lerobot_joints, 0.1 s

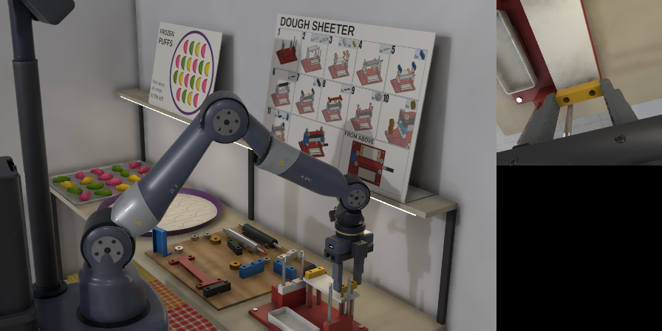R joints 17 49 69 0 62 -117, 575 -156 926, 0 0 -100, 98 18 0, 51. Torso joints 514. Base. Camera -227 -1352 1669, 40 87 -31, 91 -42 0
{"j1.pos": 16.9, "j2.pos": 48.7, "j3.pos": 69.0, "j4.pos": 0.0, "j5.pos": 62.2, "j6.pos": -117.1, "grip.pos": 47, "t1.pos": 514.4, "forward.pos": 0.0, "left.pos": 0.0, "turn_left.pos": 0.0}

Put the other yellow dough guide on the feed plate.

{"j1.pos": 16.9, "j2.pos": 49.0, "j3.pos": 69.3, "j4.pos": 0.0, "j5.pos": 61.5, "j6.pos": -117.1, "grip.pos": 38, "t1.pos": 514.4, "forward.pos": 0.0, "left.pos": 0.1, "turn_left.pos": 0.0}
